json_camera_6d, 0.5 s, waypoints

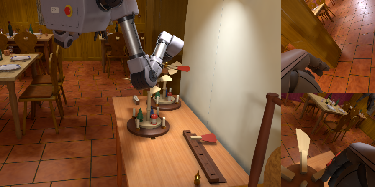R 78 -98 1402, -12 93 35, -62 -34 71, 18, tips 15 30 124, 22 63 126, 5 63 125, -11 41 64, -27 38 58. L -303 -415 1886, -3 94 35, -57 27 -77, 96, tips 15 12 123, 26 -105 124, 5 -106 125, -16 -106 122, -40 -102 103. Base. Camera 1526, 3 -94 -35
{"right": {"position": [0.078, -0.098, 1.402], "rotation": [-0.776, 0.130, -0.617, -0.619, -0.341, 0.707], "gripper": 0.018, "thumb": [0.015, 0.030, 0.124], "index": [0.022, 0.063, 0.126], "middle": [0.005, 0.063, 0.125], "ring": [-0.011, 0.041, 0.064], "little": [-0.027, 0.038, 0.058]}, "left": {"position": [-0.303, -0.415, 1.886], "rotation": [0.819, 0.220, -0.529, -0.573, 0.273, -0.773], "gripper": 0.096, "thumb": [0.015, 0.012, 0.123], "index": [0.026, -0.105, 0.124], "middle": [0.005, -0.106, 0.125], "ring": [-0.016, -0.106, 0.122], "little": [-0.040, -0.102, 0.103]}, "base": [0.000, 0.000, 0.000]}

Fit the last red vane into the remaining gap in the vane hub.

{"right": {"position": [0.163, -0.012, 1.347], "rotation": [-0.899, 0.053, -0.434, -0.422, -0.370, 0.828], "gripper": 0.031, "thumb": [0.015, 0.024, 0.125], "index": [0.023, 0.069, 0.126], "middle": [0.005, 0.069, 0.125], "ring": [-0.011, 0.040, 0.066], "little": [-0.027, 0.037, 0.059]}, "left": {"position": [-0.303, -0.415, 1.886], "rotation": [0.819, 0.220, -0.529, -0.573, 0.273, -0.773], "gripper": 0.096, "thumb": [0.015, 0.012, 0.123], "index": [0.026, -0.105, 0.124], "middle": [0.005, -0.106, 0.125], "ring": [-0.016, -0.106, 0.122], "little": [-0.040, -0.102, 0.103]}, "base": [0.000, 0.000, 0.000]}
